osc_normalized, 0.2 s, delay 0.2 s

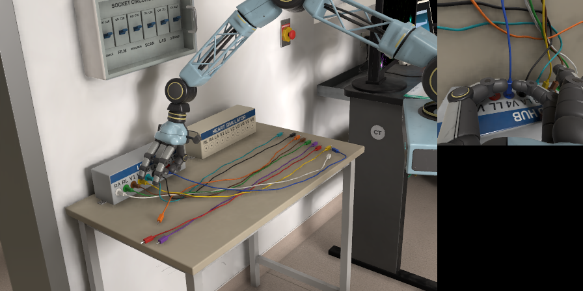R 898 -20 36, 17 24 -96, 30 91 28, 6, tips 0 -16 157, 30 95 176, 0 13 160, -30 94 176. Base. Camera 260 1490 799, 27 -88 -38, -96 -27 -6

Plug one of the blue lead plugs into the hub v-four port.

[-0.008, 0.003, 0.000, 0.000, 0.000, 0.000, 0.88, 0.000, -0.009, 0.002, 0.000, 0.013, -0.007, 0.000, 0.007, -0.001, 0.000, 0.010, -0.005, 0.000, 0.000, 0.000]
